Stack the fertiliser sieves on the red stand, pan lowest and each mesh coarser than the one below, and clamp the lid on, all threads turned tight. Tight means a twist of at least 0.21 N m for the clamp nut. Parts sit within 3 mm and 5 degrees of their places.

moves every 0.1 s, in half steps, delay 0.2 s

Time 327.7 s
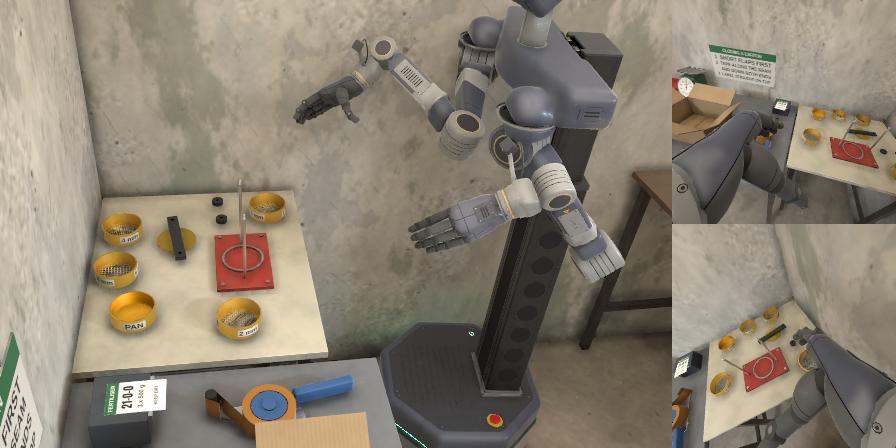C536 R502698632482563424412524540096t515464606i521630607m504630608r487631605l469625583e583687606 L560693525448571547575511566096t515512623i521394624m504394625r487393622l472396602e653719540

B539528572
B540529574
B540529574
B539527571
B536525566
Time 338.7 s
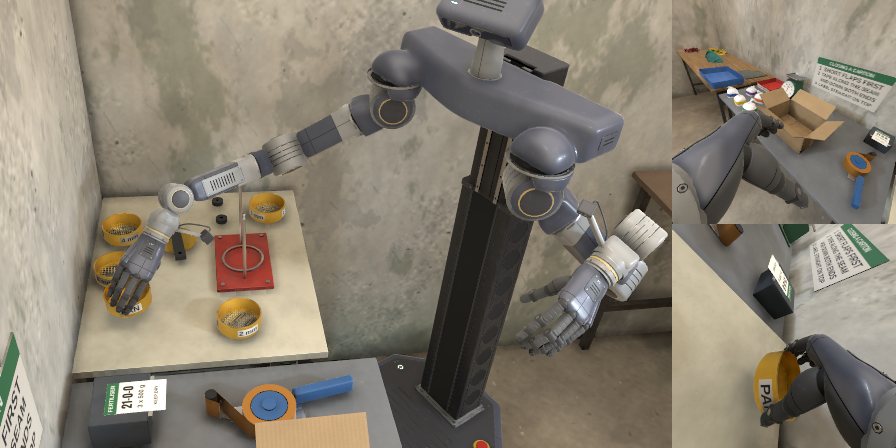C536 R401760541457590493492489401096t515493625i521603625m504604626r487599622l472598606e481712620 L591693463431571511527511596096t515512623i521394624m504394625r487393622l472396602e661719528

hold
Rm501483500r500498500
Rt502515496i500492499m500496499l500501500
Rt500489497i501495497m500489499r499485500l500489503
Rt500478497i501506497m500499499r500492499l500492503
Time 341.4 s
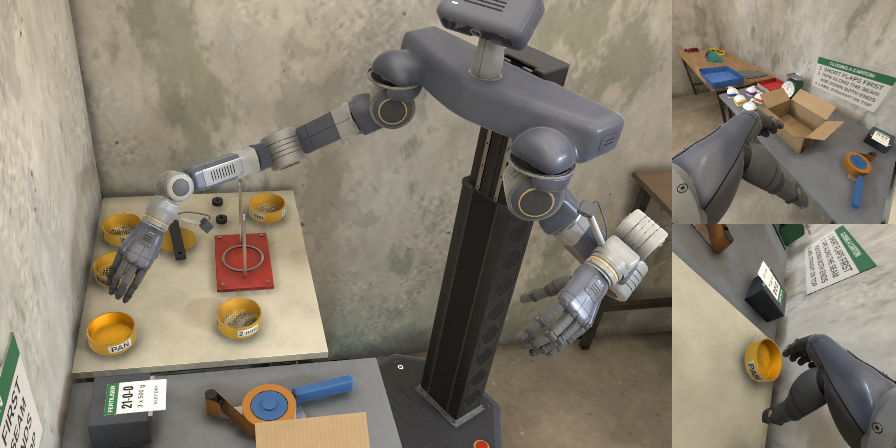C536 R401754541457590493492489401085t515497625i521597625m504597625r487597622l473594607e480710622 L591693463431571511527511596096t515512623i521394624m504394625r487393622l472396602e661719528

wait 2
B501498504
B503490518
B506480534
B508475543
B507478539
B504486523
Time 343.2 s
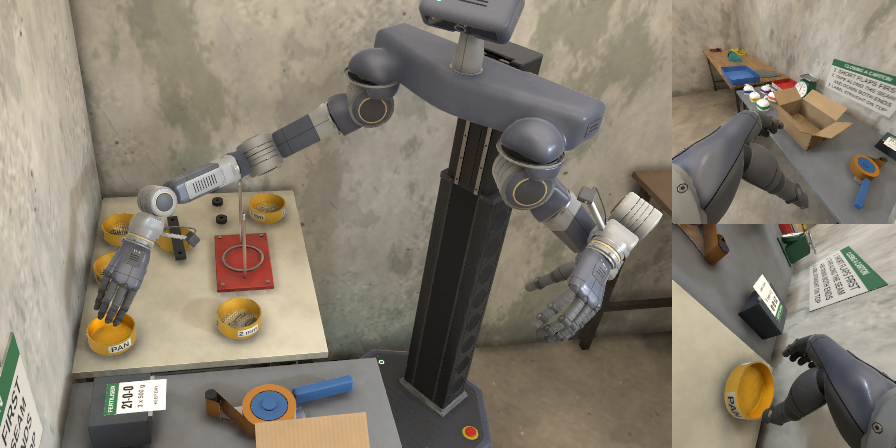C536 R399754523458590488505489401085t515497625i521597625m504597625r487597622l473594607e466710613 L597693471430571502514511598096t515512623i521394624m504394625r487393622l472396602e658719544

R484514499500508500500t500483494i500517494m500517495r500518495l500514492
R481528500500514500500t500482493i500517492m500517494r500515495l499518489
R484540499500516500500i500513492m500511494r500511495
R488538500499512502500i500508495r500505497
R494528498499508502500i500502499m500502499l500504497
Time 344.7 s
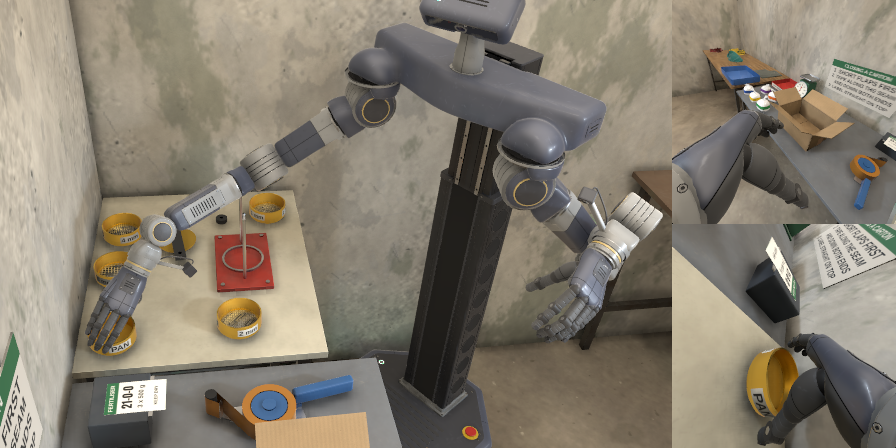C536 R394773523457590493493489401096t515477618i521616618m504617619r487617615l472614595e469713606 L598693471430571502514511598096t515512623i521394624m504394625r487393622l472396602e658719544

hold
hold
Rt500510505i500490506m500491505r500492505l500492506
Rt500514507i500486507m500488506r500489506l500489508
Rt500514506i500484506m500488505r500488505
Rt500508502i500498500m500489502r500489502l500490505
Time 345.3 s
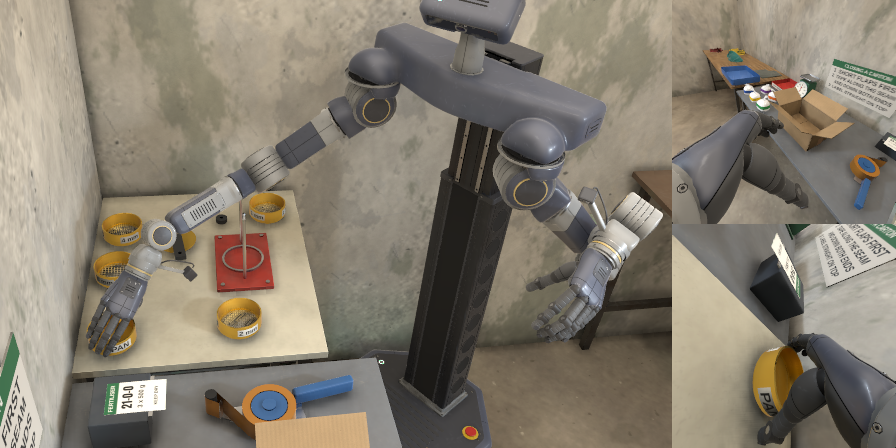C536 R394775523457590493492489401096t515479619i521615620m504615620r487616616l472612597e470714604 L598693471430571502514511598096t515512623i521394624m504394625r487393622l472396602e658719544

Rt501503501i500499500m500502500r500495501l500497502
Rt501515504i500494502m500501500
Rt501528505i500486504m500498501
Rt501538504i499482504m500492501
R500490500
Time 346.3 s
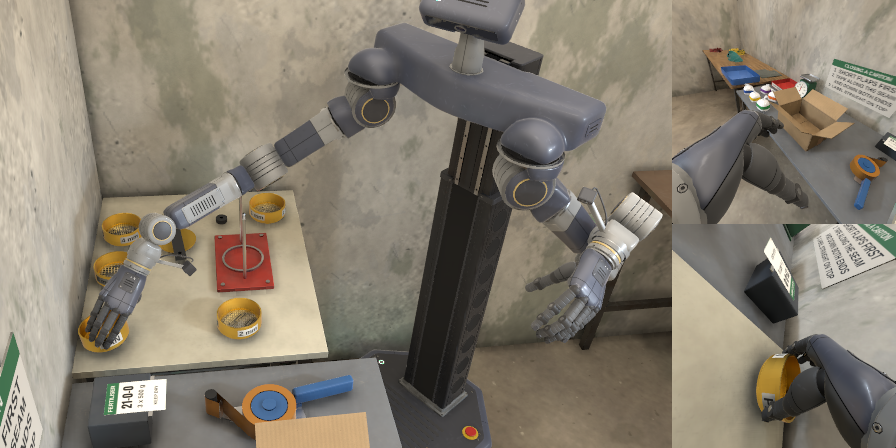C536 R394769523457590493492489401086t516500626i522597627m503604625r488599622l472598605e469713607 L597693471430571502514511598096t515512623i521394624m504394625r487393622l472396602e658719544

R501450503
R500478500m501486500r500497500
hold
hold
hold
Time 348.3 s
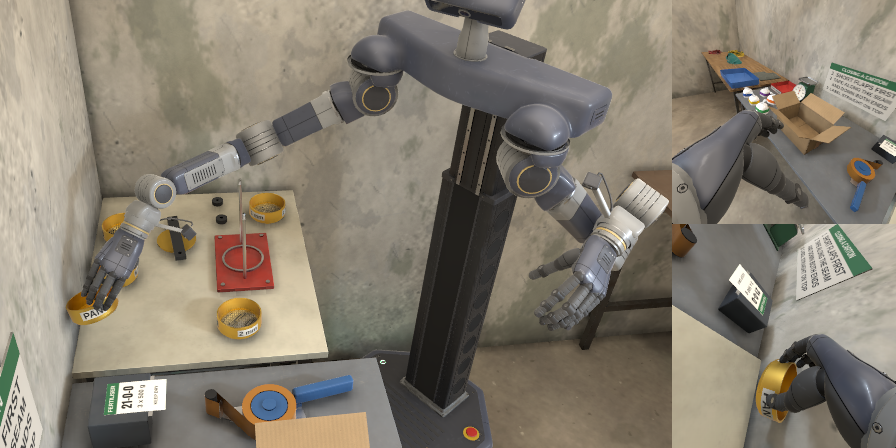C536 R395747525457590494491489401053t516519626i521581627m505591626r488591622l472595607e466701612 L596686470430571503516511598096t515512623i521394624m504394625r487393622l472396602e659711543

Rt502488499i500503499m499496499r500494500l500493502 B480531442
Rt502482499i500509499m499503499r500501500l500502499 B501499503
Rt501481499i500511499m500507500r500505500l500506498
Rm500509500l500508497
R465526521t500493500
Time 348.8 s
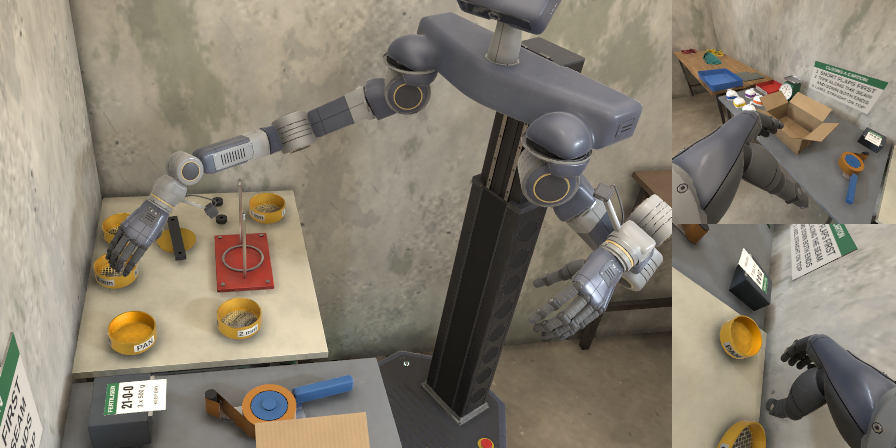C536 R402742542454589498481488402068t515507625i521589626m504590625r487590622l472592608e483701626 L599686466429570511525511596096t515512623i521394624m504394625r487393622l472396602e664711530

hold
hold
hold
hold
hold
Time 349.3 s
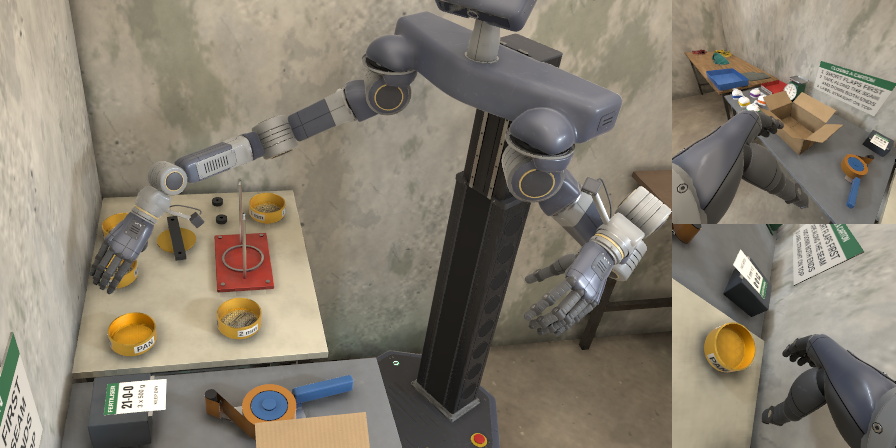C536 R396746538456590497483489402085t515497625i521597625m504597625r487597622l472598606e475701620 L595686468430571509523511597096t515512623i521394624m504394625r487393622l472396602e661711535

hold
L498498503
hold
hold
L504500500
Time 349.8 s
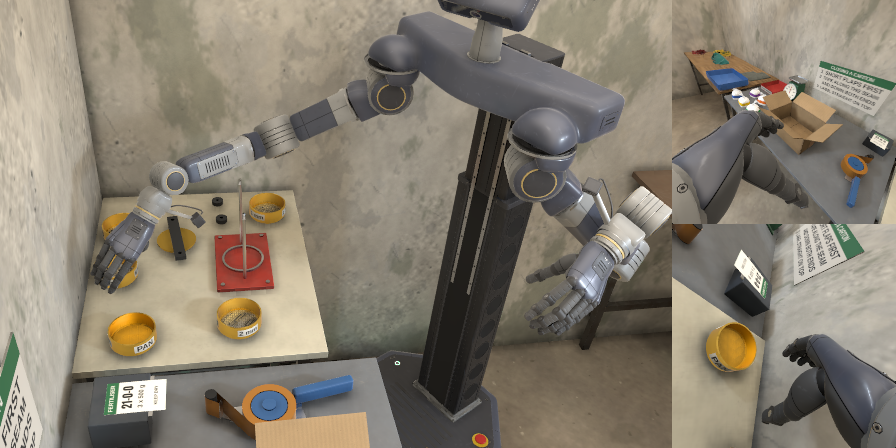C536 R396746539456590497483489402085t515497625i521597625m504597625r487597622l472598606e476701620 L594685468431571509524511597096t515512623i521394624m504394625r487393622l472396602e662711534

hold
Rt500498500i500502500m500502500r500503500l500502499
R505504492500506500500t500491498i500509499m500511500r500509499l500508496
R512510477500514500500t500482493i500518493m500519495r500517495l500515491
R519518467500522500500t500484493i500516493m500517494
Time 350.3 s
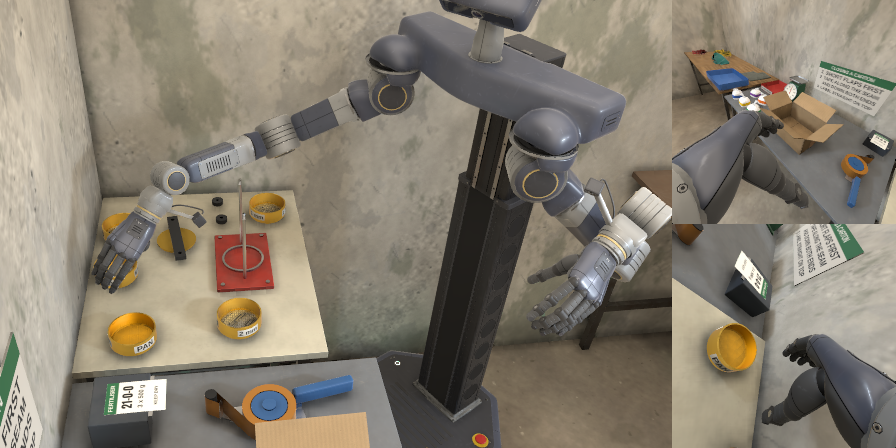C536 R396746539456590498482489402088t515495624i521598625m504598625r487599622l472599605e476701620 L594686468430571509524511597096t515512623i521394624m504394625r487393622l472396602e662711534

R519528462500528500500t500489495i500511494r500511495
R518534464500532500500i500508495
R516536468500534500500i500506496l499504497
R515538469500532500500i500505496
R513538468499530502500i500504497
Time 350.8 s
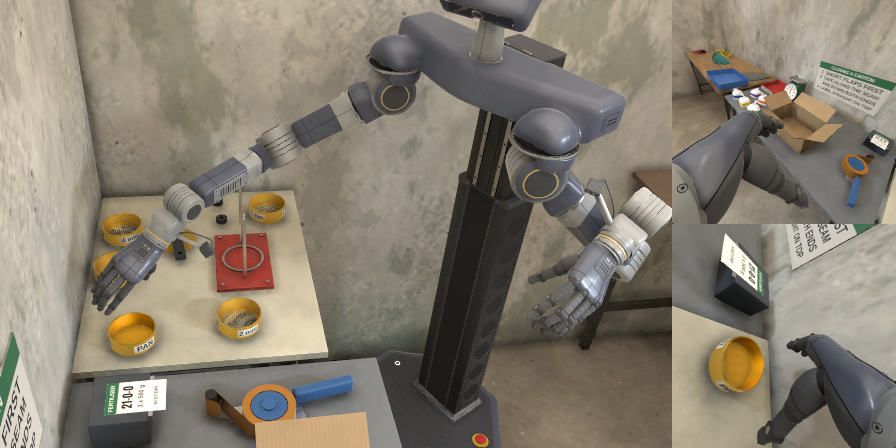C536 R401754530458590509459489410096t515477618i521614620m504617620r487617616l473611598e478703613 L595686468430571509523511597096t515512623i521394624m504394625r487393622l472396602e662711534

R512536474499526502500
R512530481500520500500i501504497
R506518490500512500500i501504497
R501506498
Ri500504497
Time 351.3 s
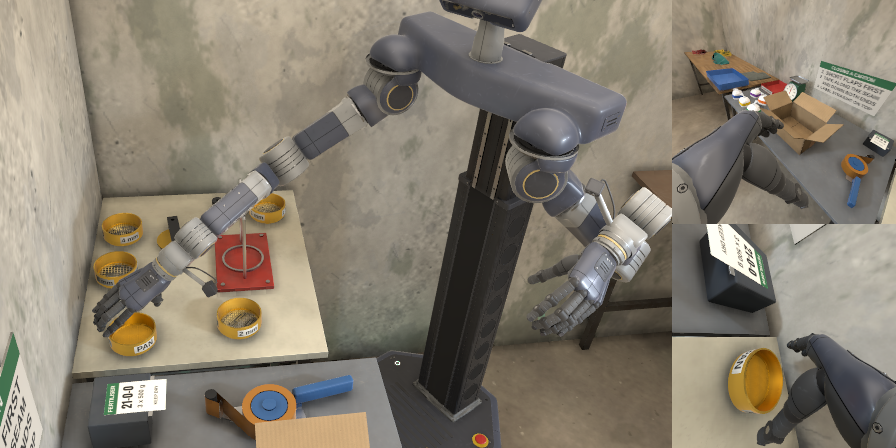C536 R404764523461590519438489422096t515477618i521615620m504617619r487617616l472614595e481705600 L595686468430571509523511597096t515512623i521394624m504394625r487393622l472396602e662711534

Ri500504497
Ri500504497
Ri500504497
Ri500504497
Ri500503497
Ri500503497
Ri500503497
Ri500504497
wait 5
R502502501
R502522501
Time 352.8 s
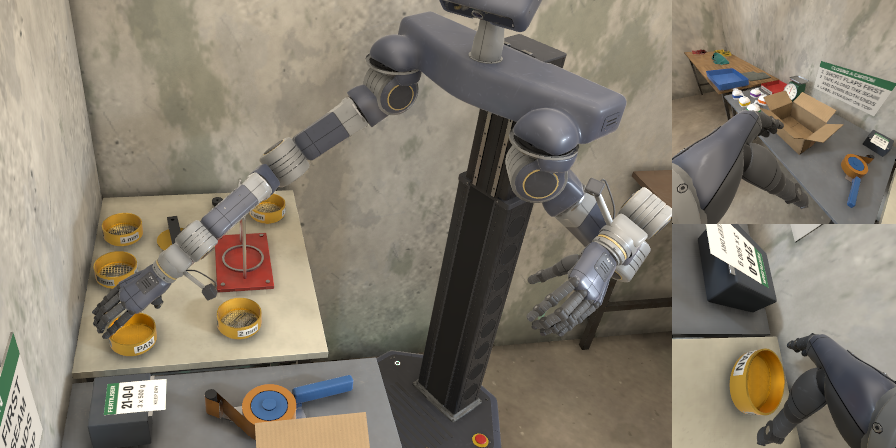C536 R404764523461590519438489423096t515477618i521615620m504617619r487617616l472614595e482705598 L595686468430571509524511597096t515512623i521394624m504394625r487393622l472396602e662711534

R502542504
R502546504
R502538501
R502520501
R501504503i501504497
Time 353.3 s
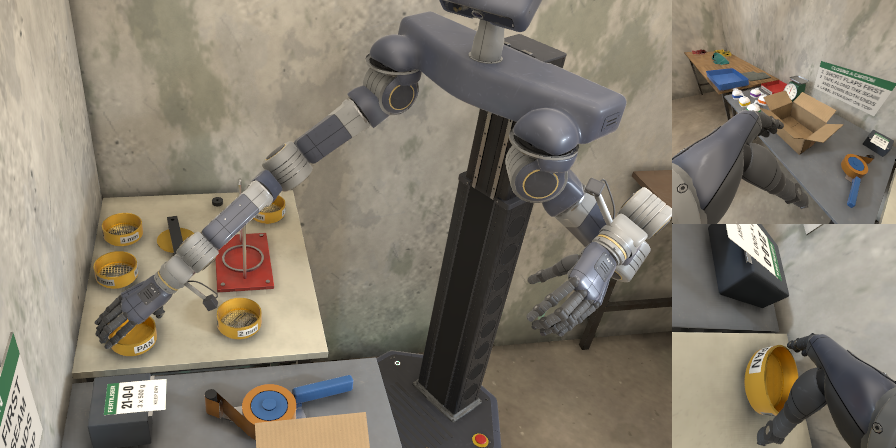C536 R404773523461590519438489423096t515477618i521615620m504617619r487617616l472614595e484706595 L595686468430571509523511597096t515512623i521394624m504394625r487393622l472396602e662711534

Ri501503497
Ri501503497
Rt500504502i500493503m500495503r500496503l500496503
Rt500513506i500490504m500487506r500488506l500489508
Rm500487505r500488505
Rt500505503m500488503r500488503l500491506
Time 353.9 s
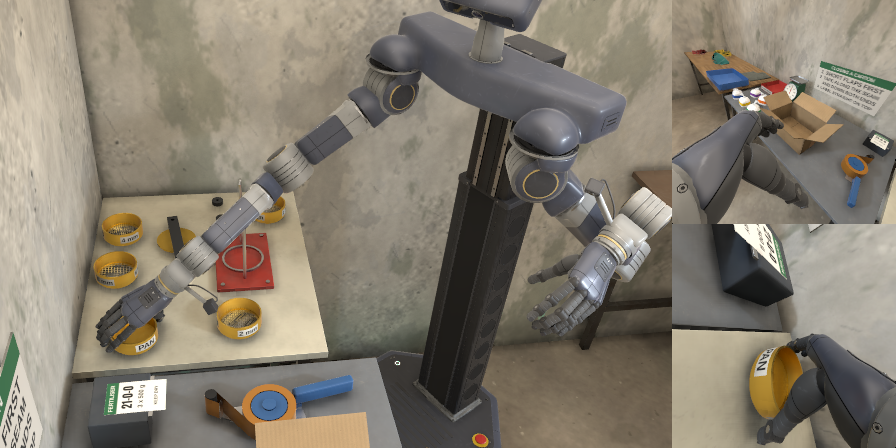C536 R404775523461590519438489423096t515479619i521610622m504614621r487615617l472612597e484706593 L595686468430571509524511597096t515512623i521394624m504394625r487393622l472396602e662711534

Rt501504501m500501500r500495501
Rt501517504i500491503m500501500
Rt501530506i500485504m500498500
Rt501537505i499479505m500492501
Rt501533504i499478505
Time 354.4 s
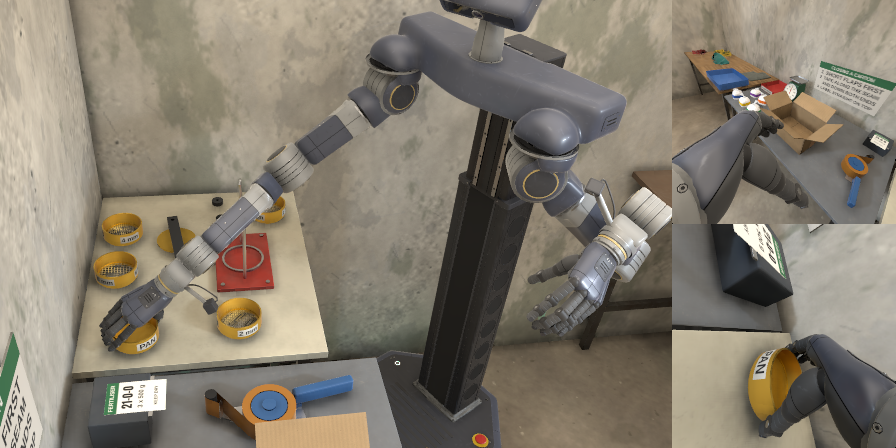C536 R404774523461590519438489423096t515485621i521607624m504605625r487602622l472601604e484706593 L595686468430571509524511597096t515512623i521394624m504394625r487393622l472396602e662711534

R501490503
R501480503i500480505
R502482501i499478505
Ri499480505
hold
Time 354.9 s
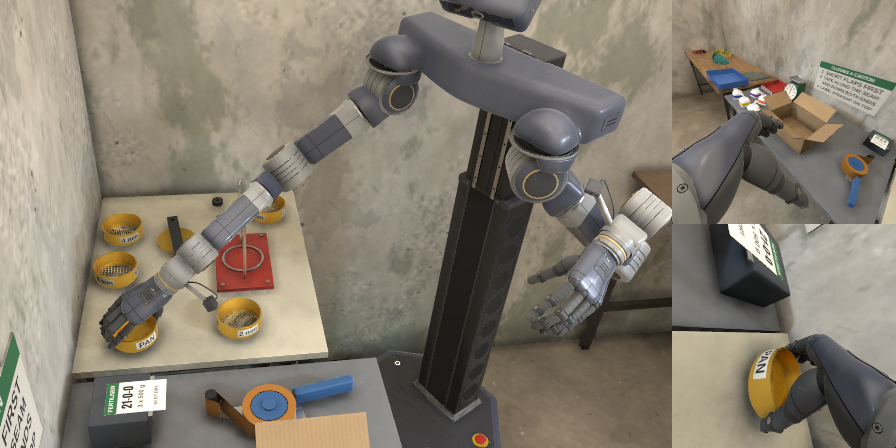C536 R404772523461590519438489423096t514488622i522606624m504600626r487602622l472601604e484706595 L594686468430571509524511597096t515512623i521394624m504394625r487393622l472396602e662711534

R502496501
R502494501t502535504i499471503m500485500r500495500l501497501
R500480500m500484500r500492500l501495503
R499464502e489492514
R501446503t501537504i499475502e484488521
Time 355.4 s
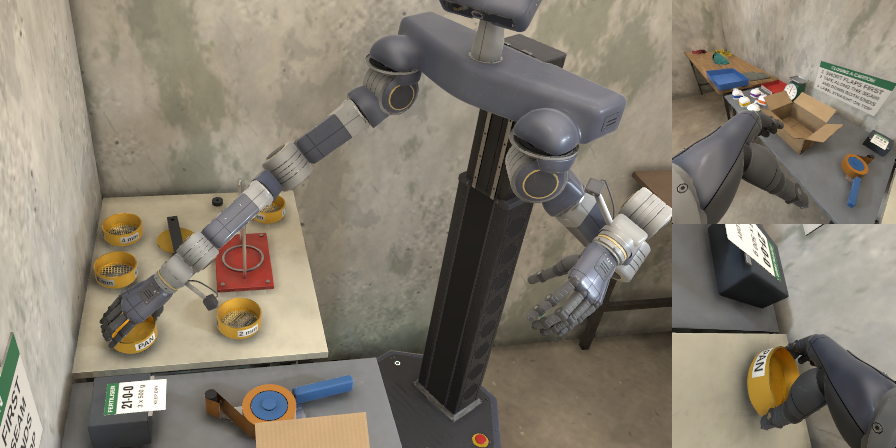C536 R404771523461590519438489422096t515490623i521604625m504602626r487599622l472599605e484706595 L595686468430571509523511597096t515512623i521394624m504394625r487393622l472396602e662711534

R502434504
R501436503
R502448501
R502468501t499536503m501485500
hold
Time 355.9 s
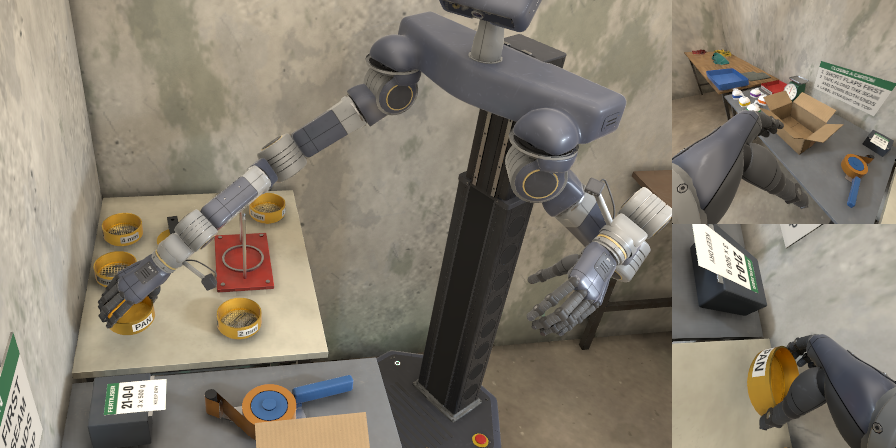C536 R404756523461590519438489422096t516490624i522602624m503602625r487594622l473594607e480704601 L595686468430571509524511597096t515512623i521394624m504394625r487393622l472396602e662711534

hold
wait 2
Rt499534504i498475503m501484501
R503498499
hold
R500498500
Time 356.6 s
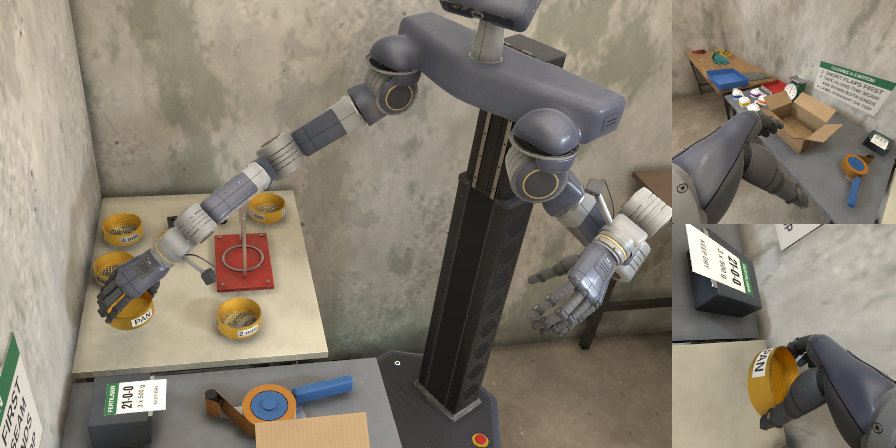C536 R404754523461590519438489423096t515490624i522602624m504602625r487594622l473594607e480703601 L595686468430571509524511597096t515512623i521394624m504394625r487393622l472396602e662711534

hold
hold
R502524504
R502550504
R502562501t500533504
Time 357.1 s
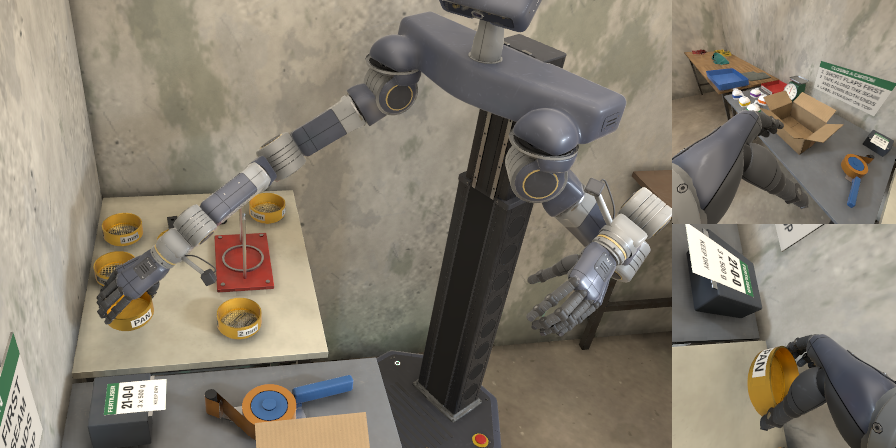C536 R404754522461590519438489422096t515490624i522603624m504603626r487594622l473594607e480703601 L594686468430571509524511597096t515512623i521394624m504394625r487393622l472396602e662711534

R502560501
R502548504
R501528503
R502516501
R502512501
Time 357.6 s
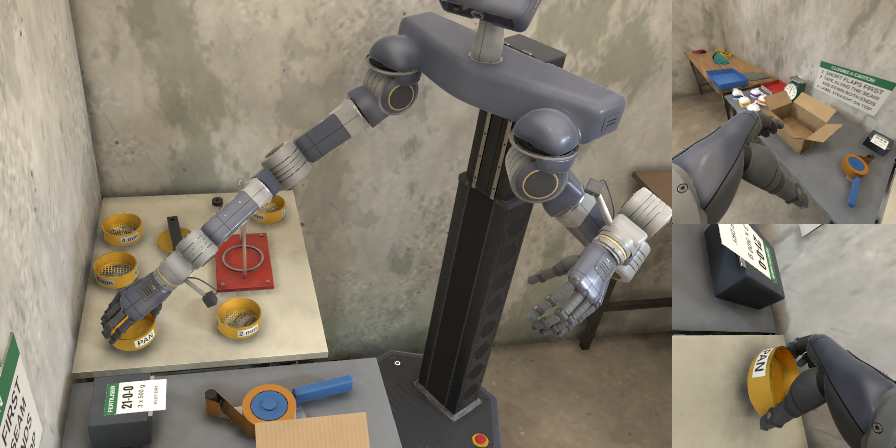C536 R404770523461590519438489423096t515490624i522602624m504602626r487594622l473594607e483705596 L594686468430571509524511597096t515512623i521394624m504394625r487393622l472396602e662711534

R502508501
hold
Rt500532504i498474503m501483501
hold
Rt500524504i498481503m501487501
Rt500508502i500494502m500496501l500501500
Rt500499500i500501500m500501500r500501500
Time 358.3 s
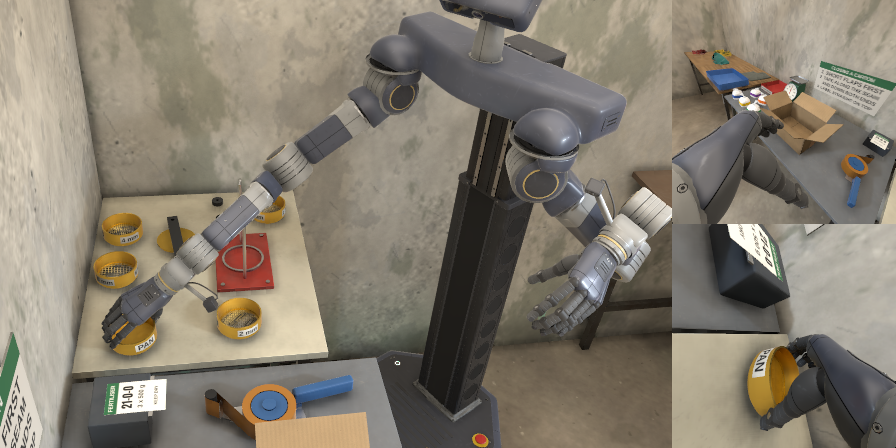C536 R404773522461590519438489422096t515490624i521602624m504602626r487594622l473594607e484706594 L595686468430571509524511597096t515512623i521394624m504394625r487393622l472396602e662711534

Rt500498499i500502500m500502500r500503500l500502499
Rt500498498i500502500m500503499r500504500l500503499
Rt500498498i500502500m500504499r500505500l500504498
Rt499495497i500506497m500507497r500512498l499509495
Rt500493496i500506496m500505497r500513497l500509495
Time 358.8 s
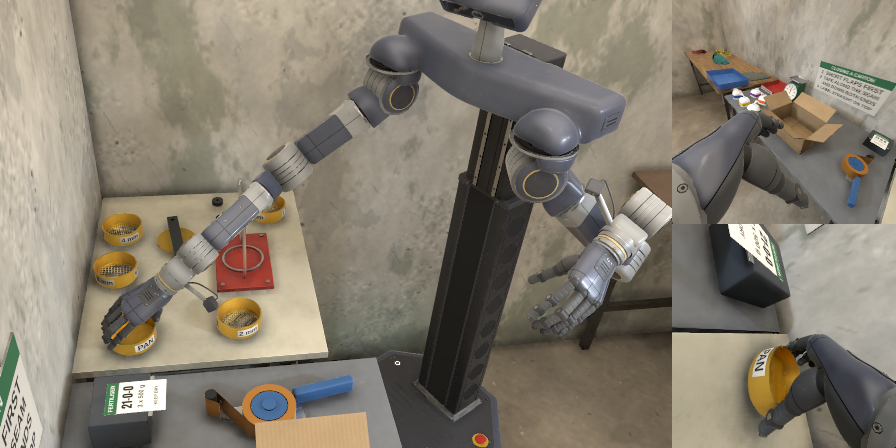C536 R404773523461590519438489423096t515484621i521609623m504606625r487598622l473597606e484706594 L595686468430571509524511597096t515512623i521394624m504394625r487393622l472396602e662711534

Ri500493502m500496501r500503500l499505497
Rt500495496r500494501l499499500
Rt500497498
Rt500499499i500499500r500496501
Ri500499500r500498501l500499501
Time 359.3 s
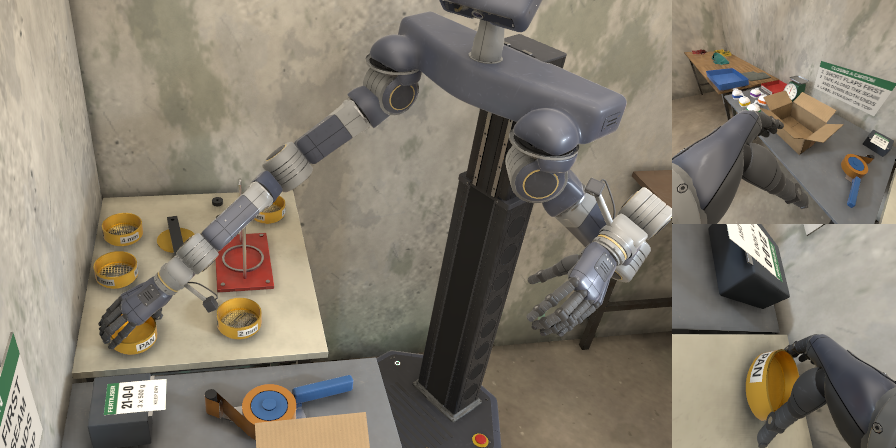C536 R404772522461590519438489422096t515475616i521603625m504606625r487604621l472601603e484706594 L595686468430571509524511597096t515512623i521394624m504394625r487393622l472396602e662711534

R501508506504502498500t500503501i500499500m500497500r500497500l500498502
R501512506505502496500i500498500r500496500
R501510503505502496500t500504502m500497500
R500512504505504496500i500502499
Rt502507503
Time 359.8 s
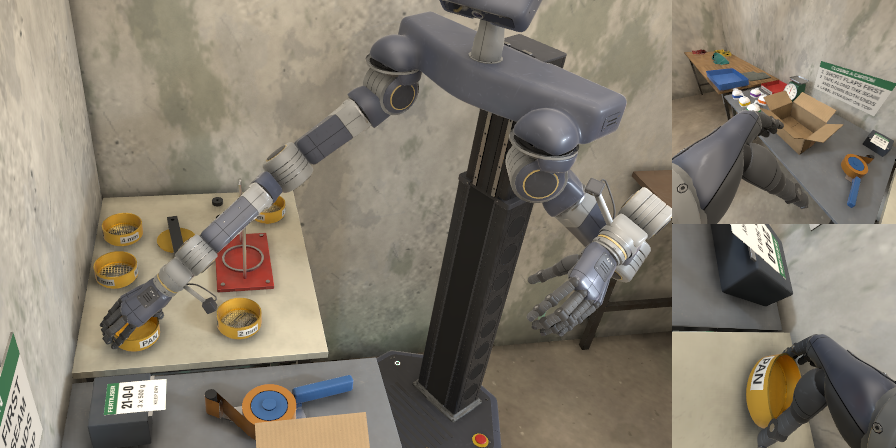C536 R404774523462590521437492423096t514474615i520597627m504602625r487598622l472599605e484705592 L595686468430571509524511597096t515512623i521394624m504394625r487393622l472396602e662711534

Rt504508504
hold
hold
R499498502t503505503
R502488501t501502501
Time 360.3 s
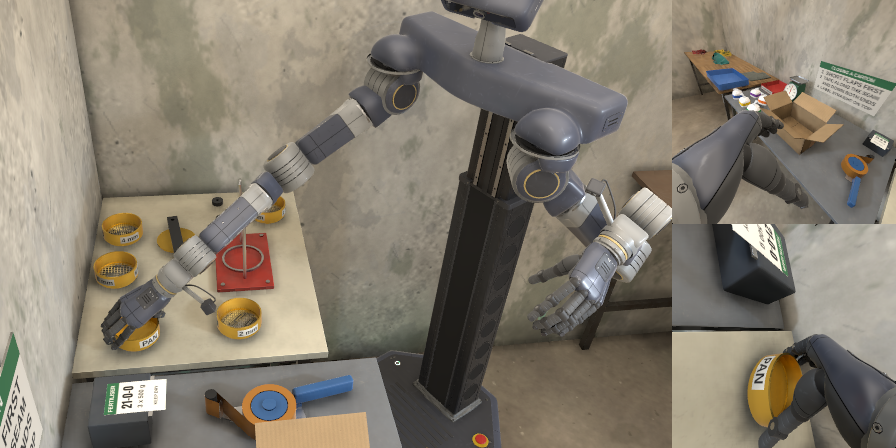C536 R404774523464590524436495424096t513473614i520599626m504601625r487598622l472598606e484703589 L595686468430571509524511597096t515512623i521394624m504394625r487393622l472396602e662711534

Rt499498498m500501500r500501500
R501494503t498496497i500504499m500503500r500503500l500502499
R504498509t499497497
R504500517496498502500
R504504519t501499500i500512494m500509497r500509499l500507496
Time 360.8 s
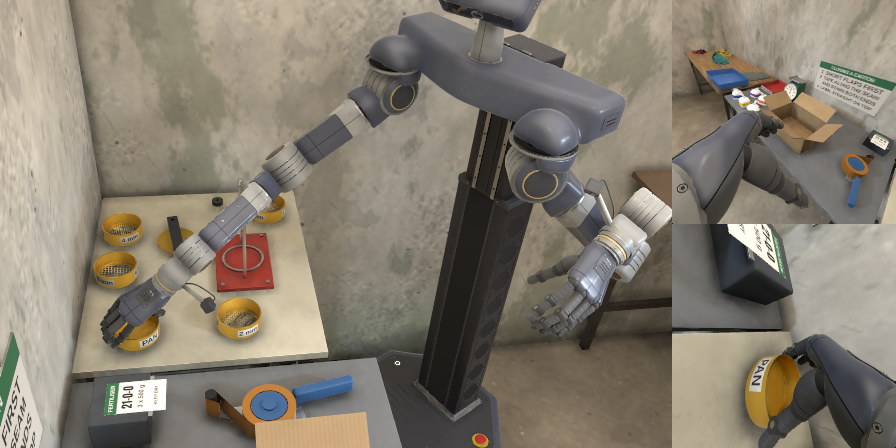C536 R404773523464590524436494424096t513471612i520599626m504603625r487600622l472598606e484704591 L594686468430571509524511597096t515512623i521394624m504394625r487393622l472396602e662711534

R504504517t501500502i500514493m500510496r500510498l500509495e498504522
R502502511499500502500t501502503i500510494
Rt502501501i501499500m500506496r500510494l499511492
Rt501506504i501495502r500508495
Rt501505503i500502498
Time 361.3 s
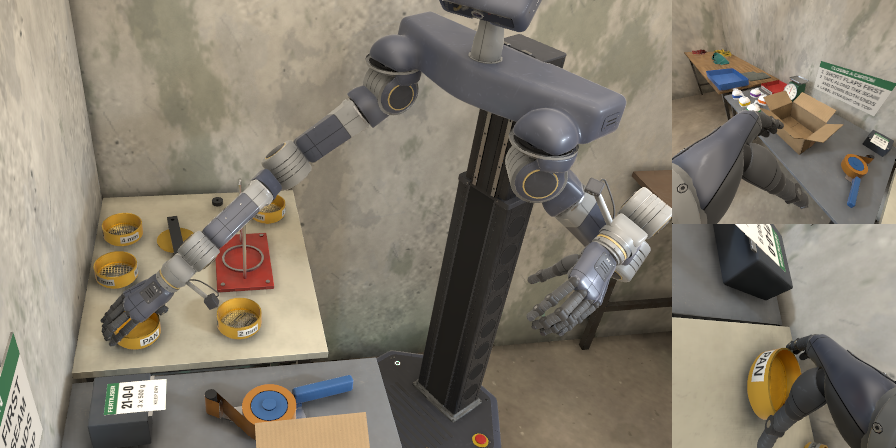C536 R405774527463590522436492423096t514471613i520612621m504614621r487610620l472607600e483706597 L594686468430571509524511597096t515512623i521394624m504394625r487393622l472396602e662711534

Rt500502500i500503497m500499500
R503498507t500498499i500508495m500501500
R504498512t500502501i500504498m501500500
R502498511t500508504i500499501m500498501
Rt500501501i500501500m500501500
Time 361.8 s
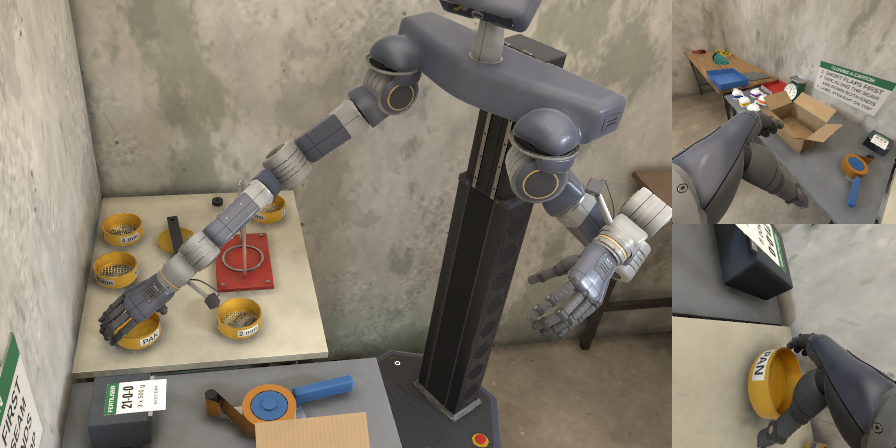C536 R405774527463590522436492423096t515475616i521614619m504616619r487617615l471614595e483707598 L595686468430571509524511597096t515512623i521394624m504394625r487393622l472396602e662711534

Rt500499500i500502499m500501500
hold
Rt500503502i500495503m500495503r500496503l501496503
Rt500512506i500488507m500487506r500488506l501489508
Ri500488506m500487505r500488506
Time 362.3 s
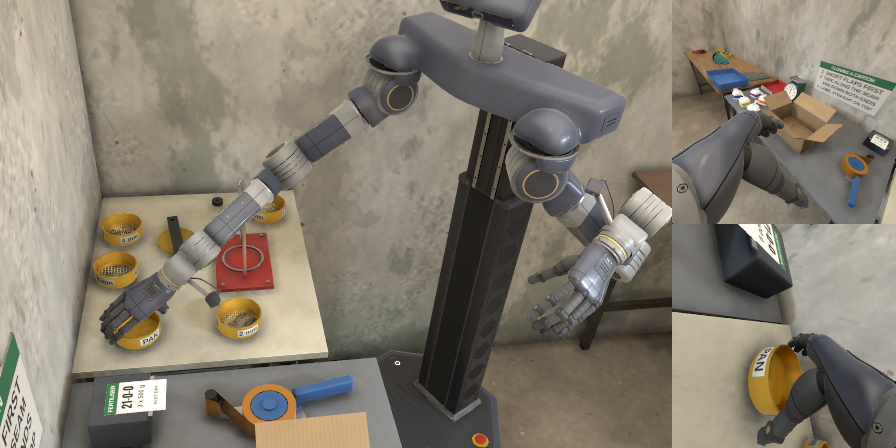C536 R405774528463590522436492423096t515477618i521616618m504617620r487617615l471614595e483707599 L595686468430571509524511597096t515512623i521394624m504394625r487393622l472396602e662711534

Rt500514505i500487504m500488503r500489503l500490506
Rt500503501i500499500m500502500r500495501l500496502
Rt501513504i500496502m500502500
Rt501523505i499491503m500498500
Rt501531505i499483505m500493501
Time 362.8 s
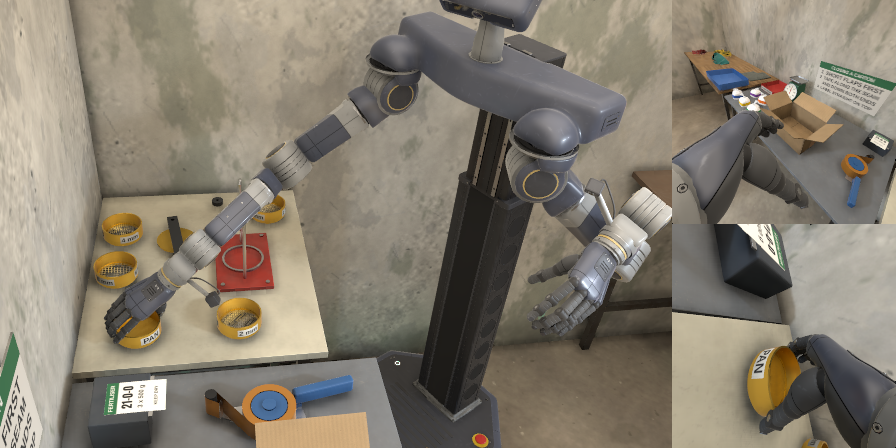C536 R405773528463590522436492423096t514487622i521607623m504605625r487603621l472601604e483707599 L595686468430571509524511597096t515512623i521394624m504394625r487393622l472396602e662711534

Rt501528504i499479505
Rm500492501
Rt500522503i500478506m500490501
hold
R501502503501500498500
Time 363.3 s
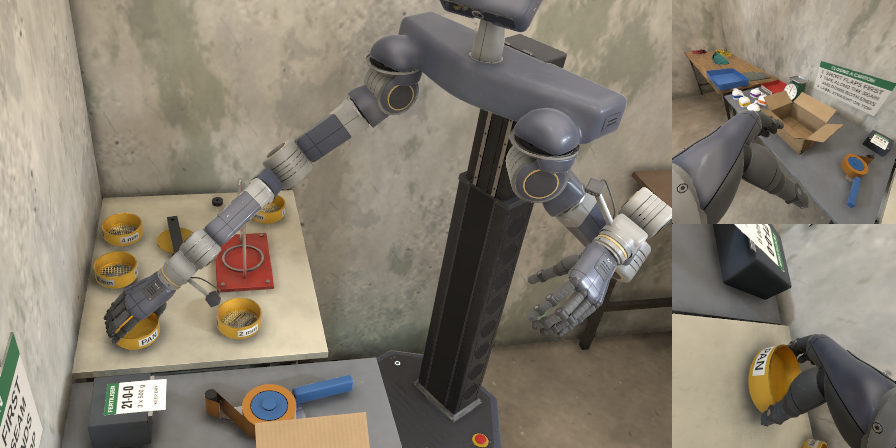C536 R405773528462590521436491423096t515494625i520608623m504606625r487603621l472602603e483707600 L595686468430571509523511597096t515512623i521394624m504394625r487393622l472396602e662711534

hold
hold
R501498506
R501492506
R501486506
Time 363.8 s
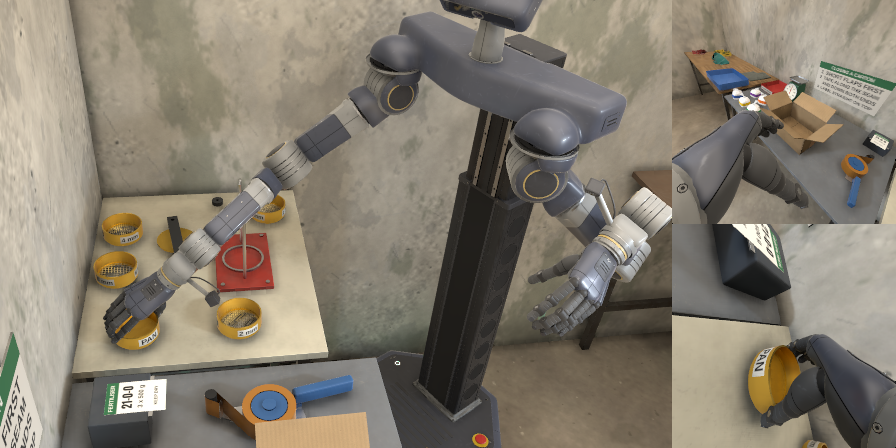C536 R405773527462590521437491423096t515492624i520608623m504605625r487603621l472602603e483707599 L595686468430571509524511597096t515512623i521394624m504394625r487393622l472396602e662711534

R501482503
R502486501
Rt499523503m500493500
hold
R500496500
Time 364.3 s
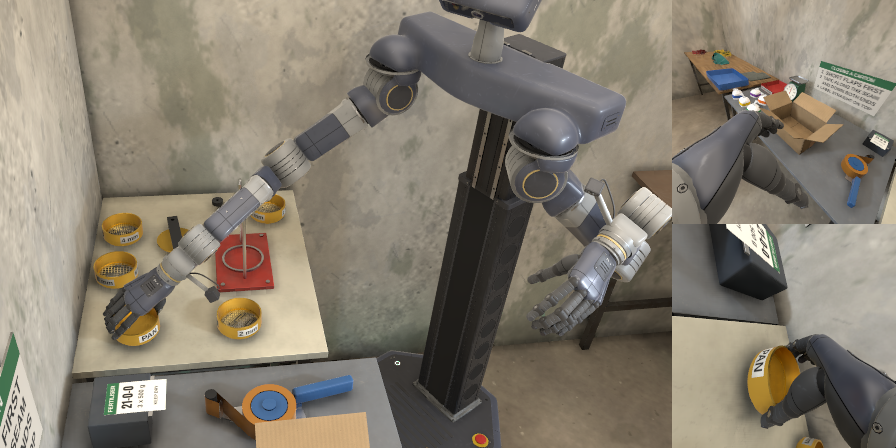C536 R405770528463590522436492423096t515492624i521607624m504605625r487603621l472602603e483707601 L595686468430571509524511597096t515512623i521394624m504394625r487393622l472396602e662711534

hold
R502492501
R502490501
R501488503
R501488503t502523503i499480504
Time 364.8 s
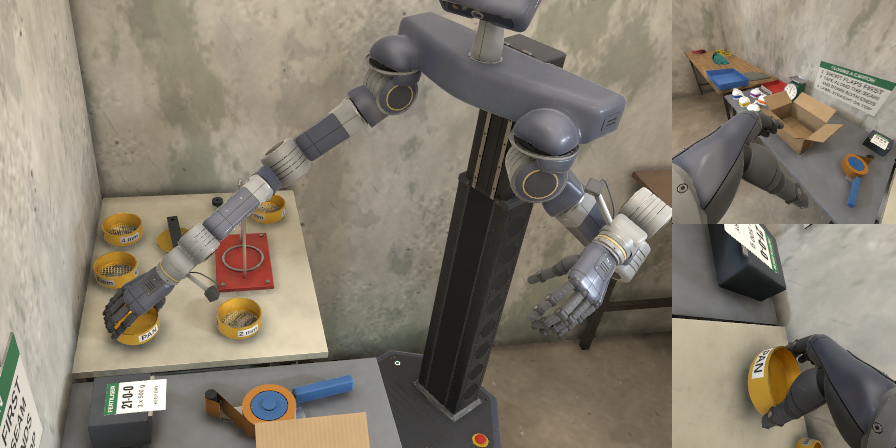C536 R405769528463590522436492423096t513492624i521607624m504605625r487603621l472602603e482707601 L594686468430571509524511597096t515512623i521394624m504394625r487393622l472396602e662711534

R501488503
R502488501
R502488501
R502488504
R502488504
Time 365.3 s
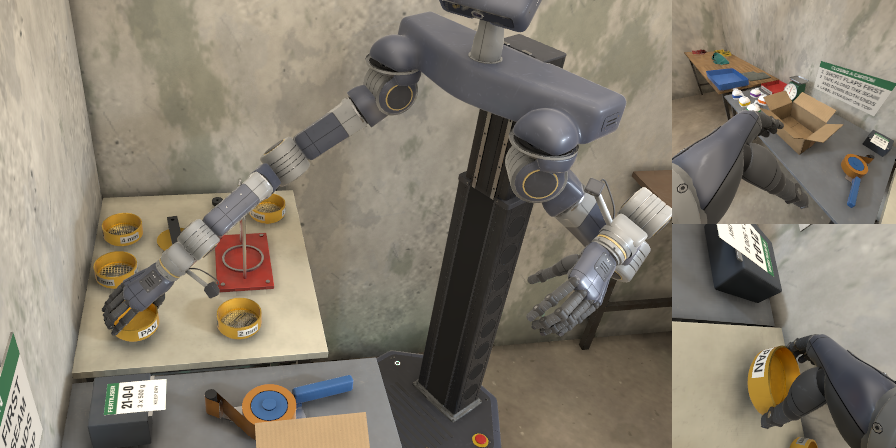C536 R405767528463590522436492423096t514492624i521605624m504604625r487603621l472602603e482706602 L594686468430571509524511597096t515512623i521394624m504394625r487393622l472396602e662711534

R502490501
hold
R502496501
Ri498483504m501492501
hold
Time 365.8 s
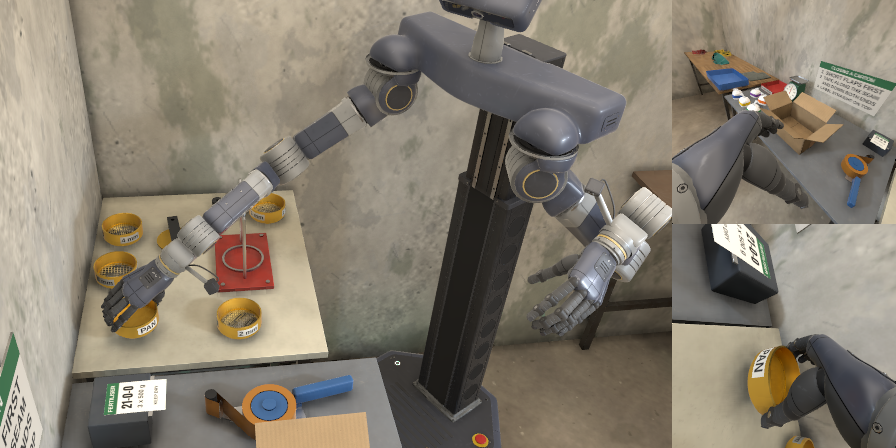C536 R405765528463590522436492423096t514492624i521605624m504604625r487603621l472602603e482706603 L594686468430571509524511597096t515512623i521394624m504394625r487393622l472396602e662711534

R502496501
R502480501
R502462501
R501450503
R501450503
R501466503t500522503i499481504
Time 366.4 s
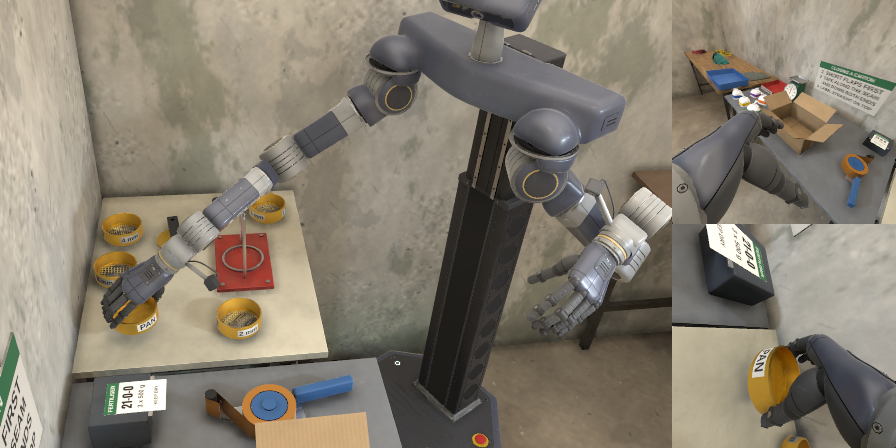C536 R405761528463590522436492423096t515492624i521606624m504604625r487603621l472602603e481706604 L594686468430571509524511597096t515512623i521394624m504394625r487393622l472396602e662711534

hold
hold
hold
R502478501
R502454501e488484507
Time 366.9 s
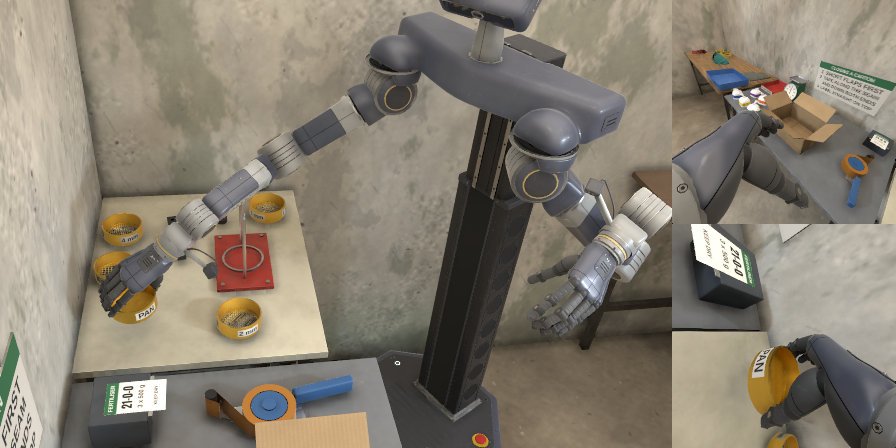C536 R405754528463590522436492423096t515492624i521605624m504604625r487603621l472602603e480704605 L594686468430571509524511597096t515512623i521394624m504394625r487393622l472396602e662711534

R502430501e483474508
R502416501e482472505
R502420501e483472504
R501434503
R502462501
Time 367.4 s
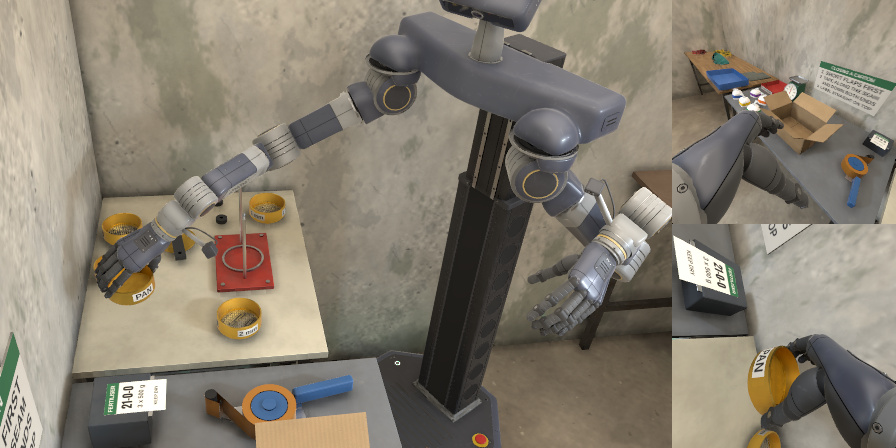C536 R405738528463590521436492423096t515492624i521605624m504604625r487603621l472602603e477700607 L595686468430571509524511597096t515512623i521394624m504394625r487393622l472396602e662711534

R502488501
hold
hold
Rt500521503 B499501499
B494506492
B483514478
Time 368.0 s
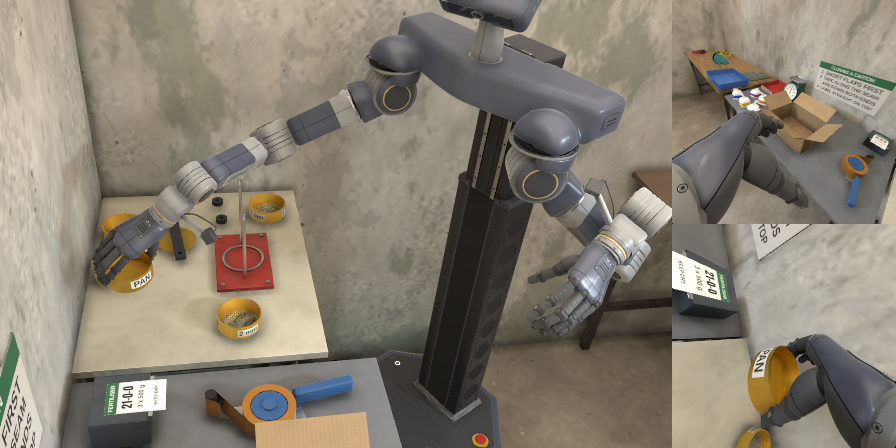C536 R405731528463590522436492423096t515492624i521605624m504604625r487603621l472602603e475697607 L594686468430571509524511597096t515512623i521394624m504394625r487393622l472396602e662711534

B472523462
B464531450
B459535443
B458536442
B461534446
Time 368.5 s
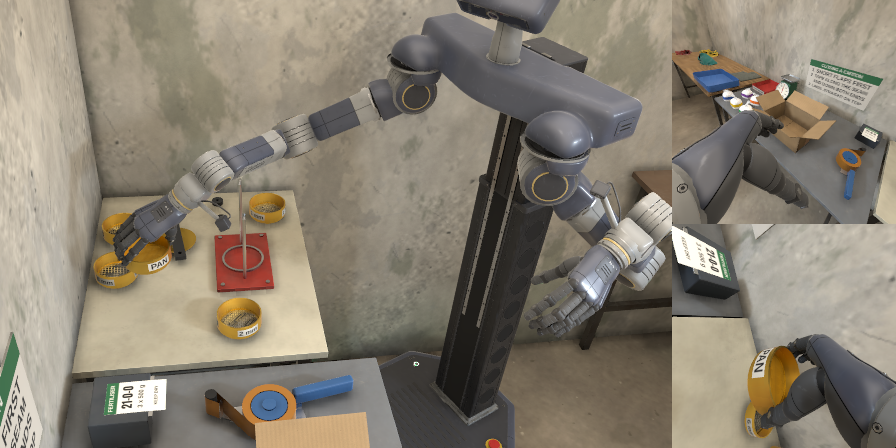C536 R414732547466590525428492431096t515492624i521605624m504604625r487603621l472602603e492697619 L596685468432571516534511593096t515512623i521394624m504394625r487393622l472396602e671711526

B468529454
B477520466
B488510482
hold
hold
